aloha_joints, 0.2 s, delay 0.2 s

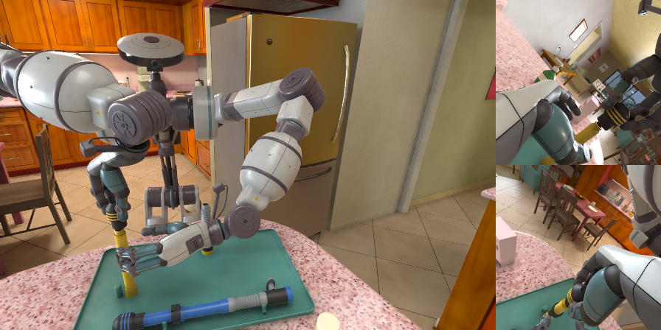R joints 129 14 -114 82 127 -114 -163, 642 -36 260, 3 -1 -100, -72 -69 -1, 32, tips 21 29 153, 29 81 155, 5 81 154. L joints -53 143 35 100 57 41 118, 662 5 176, -42 -88 -21, -90 43 1, 63, tips 22 -16 153, 30 -99 154, 6 -100 154. Torso joints 543. Camera 1204 165 585, -91 17 -38, 17 98 2
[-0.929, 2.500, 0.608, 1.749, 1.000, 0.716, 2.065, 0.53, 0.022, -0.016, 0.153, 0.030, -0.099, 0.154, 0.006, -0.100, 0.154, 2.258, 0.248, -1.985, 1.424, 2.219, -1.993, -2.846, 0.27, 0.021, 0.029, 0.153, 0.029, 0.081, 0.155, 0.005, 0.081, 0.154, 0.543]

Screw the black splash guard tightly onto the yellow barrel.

[-0.951, 2.507, 0.642, 1.781, 1.038, 0.671, 2.017, 0.43, 0.022, -0.023, 0.153, 0.030, -0.094, 0.154, 0.006, -0.095, 0.154, 2.258, 0.248, -1.985, 1.425, 2.219, -1.993, -2.845, 0.14, 0.025, 0.064, 0.141, 0.029, 0.056, 0.146, 0.006, 0.071, 0.150, 0.543]
